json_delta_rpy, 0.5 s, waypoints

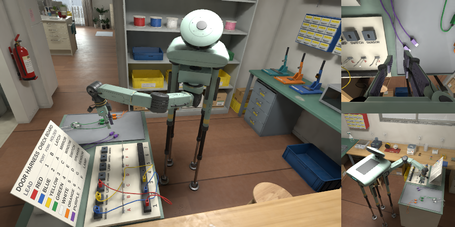R 465 -478 140, -7 18 -98, -95 -31 1, 27. Base. Camera 1381 -20 861, -84 -8 -54, -14 99 7

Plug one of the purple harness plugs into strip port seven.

{"arm": {"position": {"x": -21.2, "y": 7.1, "z": -25.0}, "rotation": {"roll": 16.4, "pitch": 5.8, "yaw": 33.9}}, "base": {"forward": -0.1, "left": 0.3, "turn_left": 0.0}}
